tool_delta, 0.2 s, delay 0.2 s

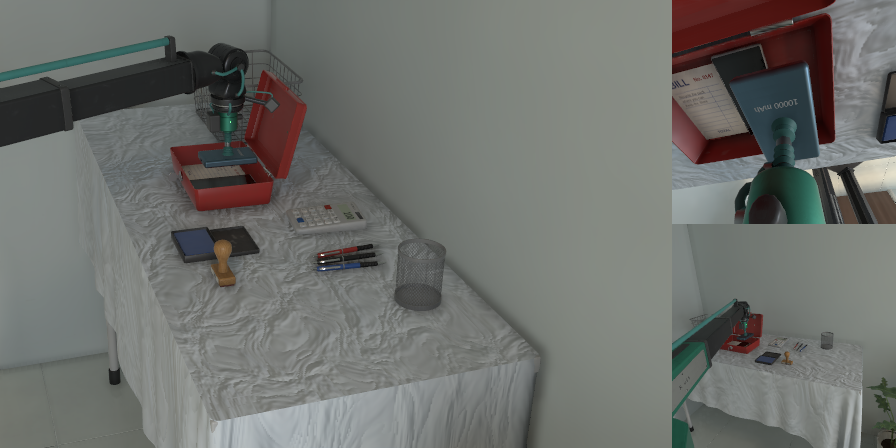R -194 716 1846, 0 100 0, 35 0 -94, 0. Camera 815, 2 43 90, 100 -4 0

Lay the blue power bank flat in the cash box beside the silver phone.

R500512519500500499500
